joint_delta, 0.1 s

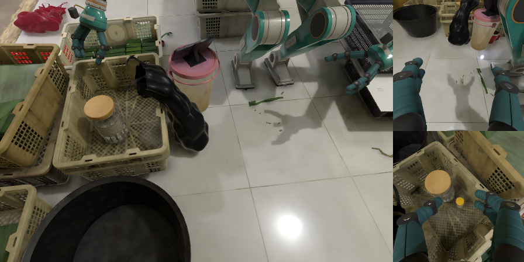R joints 4 17 74 100 64 -60 62, 202 -717 333, 53 -37 -76, -57 -82 1, 61, tips 0 -40 145, 12 38 146, -12 38 146. L joints 29 54 -20 121 92 -47 15, 355 90 314, 0 -87 -50, -100 2 -3, 126, tips 0 75 145, 12 -74 147, -12 -74 147. Torso joints 44. Camera 825 -424 800, -53 5 -85, 11 99 -1

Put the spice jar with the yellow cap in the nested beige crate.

done
